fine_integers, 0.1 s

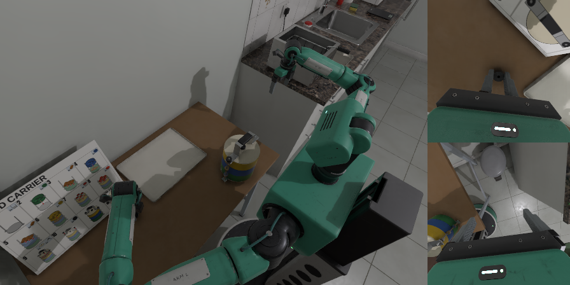R 447 -500 250, 0 0 -100, -16 -99 0, 110. L 541 389 27, 0 0 -100, 49 -87 0, 23. Base. Camera 93 538 1034, 36 -52 -78, -76 -65 8
44720,-49973,25049,-31294,2483,-31,10966,54071,38879,2661,-30374,-7926,-62,2331,0,0,0

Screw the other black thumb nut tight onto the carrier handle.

44683,-49994,25059,-31286,2483,-35,10965,53888,38154,7184,-30189,-8585,-48,48,11,-6,3
